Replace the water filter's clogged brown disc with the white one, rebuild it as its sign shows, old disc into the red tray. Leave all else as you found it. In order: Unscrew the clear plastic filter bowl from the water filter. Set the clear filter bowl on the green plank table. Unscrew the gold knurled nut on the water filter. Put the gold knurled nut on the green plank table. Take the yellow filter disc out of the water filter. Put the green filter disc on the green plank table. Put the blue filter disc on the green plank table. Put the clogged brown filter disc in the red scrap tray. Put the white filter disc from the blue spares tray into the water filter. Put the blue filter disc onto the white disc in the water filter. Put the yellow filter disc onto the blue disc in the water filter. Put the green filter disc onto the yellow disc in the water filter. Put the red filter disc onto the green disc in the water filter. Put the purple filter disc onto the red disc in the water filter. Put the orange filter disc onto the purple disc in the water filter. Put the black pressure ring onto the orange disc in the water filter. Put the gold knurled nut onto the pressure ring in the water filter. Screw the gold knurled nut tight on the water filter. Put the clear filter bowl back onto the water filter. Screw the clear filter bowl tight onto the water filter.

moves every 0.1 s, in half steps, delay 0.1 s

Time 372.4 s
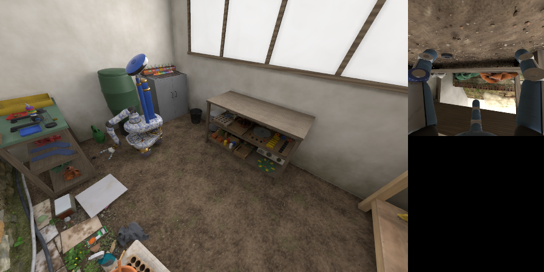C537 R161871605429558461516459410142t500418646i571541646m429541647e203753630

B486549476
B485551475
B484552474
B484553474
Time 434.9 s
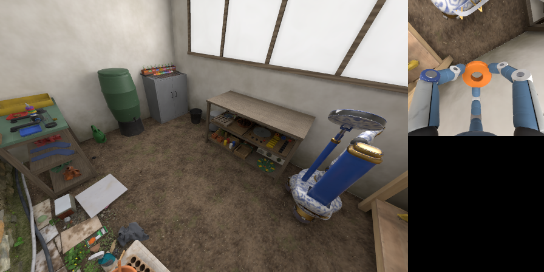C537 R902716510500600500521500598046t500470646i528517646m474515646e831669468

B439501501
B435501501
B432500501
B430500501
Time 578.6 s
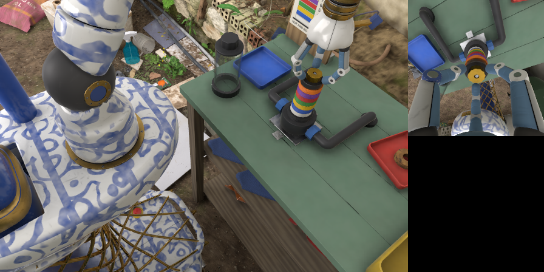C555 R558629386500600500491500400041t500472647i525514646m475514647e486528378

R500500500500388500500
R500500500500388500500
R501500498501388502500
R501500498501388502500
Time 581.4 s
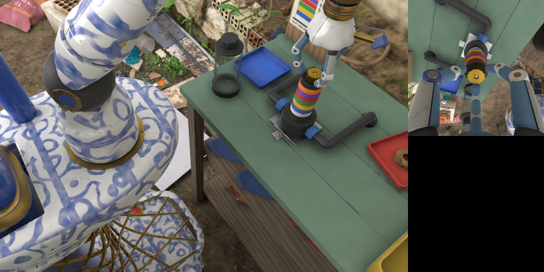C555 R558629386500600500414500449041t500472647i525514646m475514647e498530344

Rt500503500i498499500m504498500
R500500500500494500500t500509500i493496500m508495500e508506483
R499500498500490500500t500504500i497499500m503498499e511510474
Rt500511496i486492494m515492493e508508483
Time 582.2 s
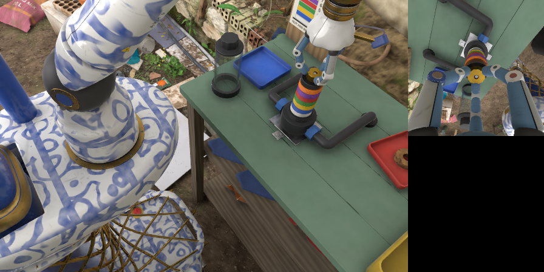C555 R558629386500600500415500447025t500480645i518510645m481510645e500531341

R500500500500592500500
R500500500502610499500t500525485i468482477m533481475
R499498502501610498500t500528482i465480472m536479470
R500498500499610498500t500531479i462478467m539477465
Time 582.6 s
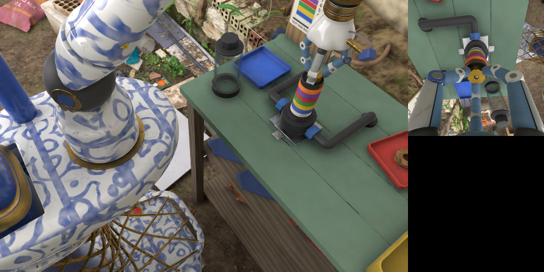C555 R558629386500600500402500519025t500480645i518510645m482510645e498530345

R500498500500612500500t500532478i461477465m541477463
R501498502500610500500
R501498502500612500500
R500498500499610498500
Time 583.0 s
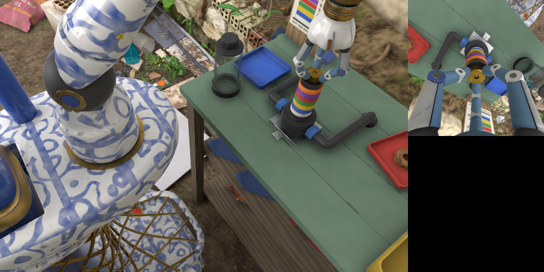C555 R558629386499600500449500586025t500481644i519510645m483511645e496528350

R498498501499612498500
R499500502502612499500i459479465m539476464
R501500502502610499500
R501498502500610500500
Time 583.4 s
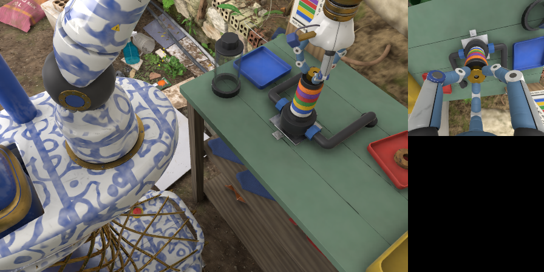C555 R558629386500600500529500596025t500481644i518510645m482510645e493527355

R501498502499612498500
R501500502499612498500
R501500502500612500500
R502500501502610499500
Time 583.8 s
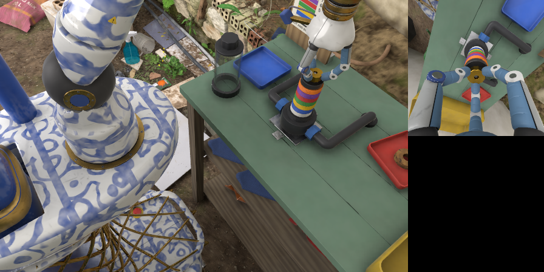C555 R558629386500600500591500541024t500481644i517511644m481509645e492527360

R502500501501612498500
R501498502499612498500i462477466m541478463
R500498500500610500500
R500500500500610500500
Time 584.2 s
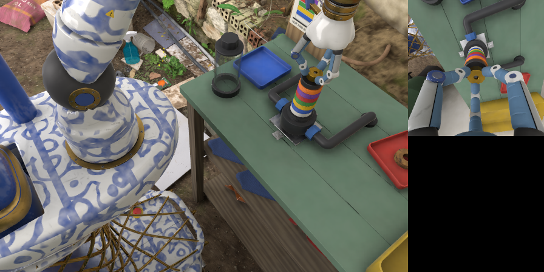C555 R558629386500600500592500460024t500480645i517510644m481509645e490526365

R500500500500612500500
R500500500499610498500
R500500500499610498500
R500500500500610500500
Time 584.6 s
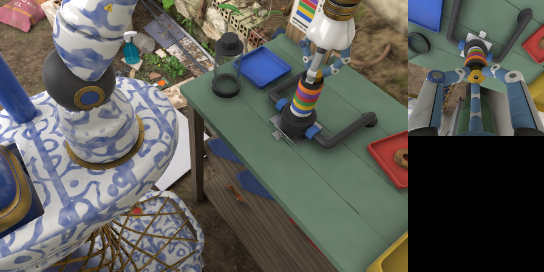C555 R558629386500600500531500405024t500481644i518510644m481510645e489527370

R500500500500612500500
R498498501499612498500
R498498501499606498500
R500500500500588500500
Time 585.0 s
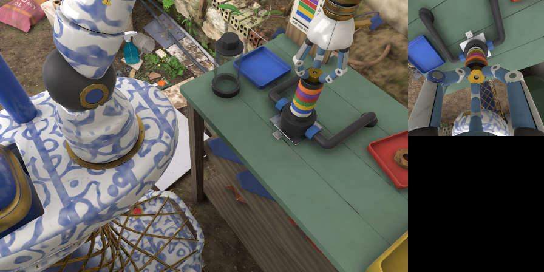C555 R558629386500600500451500413024t500481644i518510644m482510645e487528375

R500500500500568500500
R500498500499552498500
R498498501500538500500
R498500501500520500500
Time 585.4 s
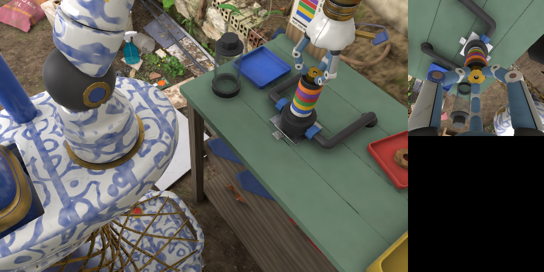C555 R558629386500600500420500440024t500480644i518510644m482510645e486529378

R501500502500506500500t500530481i463479469m539479467
Ri462478468m539478466
Rt500532479i461477465m541477463
R498498501500504500500
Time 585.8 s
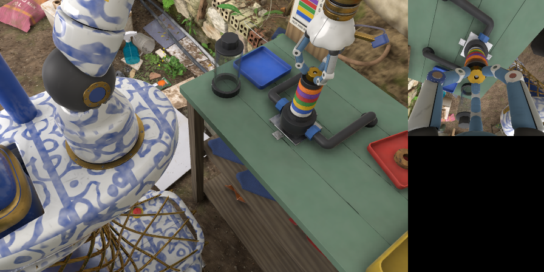C555 R558629386500600500418500443025t500481645i518510645m482510645e486529378

R498498501500526500500
R500500500500542500500
R500500500500530500500
hold
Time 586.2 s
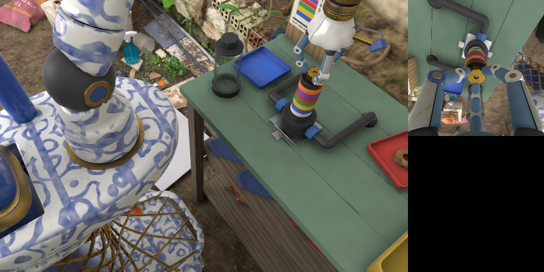C555 R558629386500600500408500461024t500481645i518510645m482510645e486529380

hold
R498498501500524500500t500527484i465481473m536480471
R498498501500544500500t500522488i470484479m531482477e494506522
R499500502500532500500t500524487i468482477m533481475
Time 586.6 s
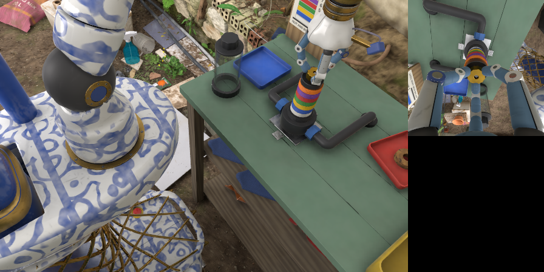C555 R558629386500600500403500478025t500480645i518510645m482510645e485530382

R501500502500512500500t500528483i465480472m536480470
Rt500531480i462479467m539478465
Rt500533479i460478465m541478463
R499500502500502500500
R499500502500512500500e496506514
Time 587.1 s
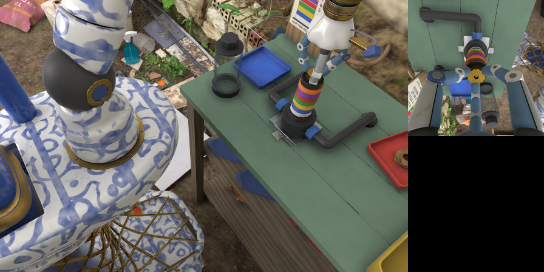C555 R558629386500600500401500483025t500480645i518510645m482510645e485530383

R499500502500520500500e493512527
R499498502500514500500
hold
hold
